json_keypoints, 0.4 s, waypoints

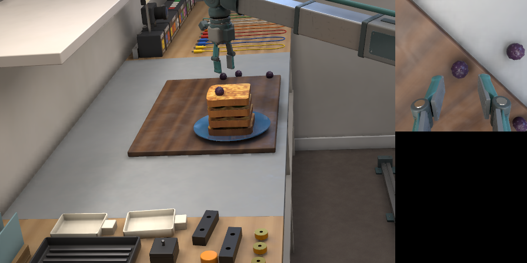R 733 -463 910, 0 0 -100, -68 -73 0, 40. Base. Camera 446 1508 1538, 18 -90 -39, -98 -15 -10
{"arm": {"points": [732.6, -462.8, 1030.3, 752.9, -441.2, 910.2, 712.1, -485.0, 910.4]}, "base": [0.0, 0.0, 0.000]}

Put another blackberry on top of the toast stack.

{"arm": {"points": [738.5, -466.8, 1004.3, 758.9, -445.2, 884.3, 718.2, -489.0, 884.4]}, "base": [0.0, -0.6, 0.000]}
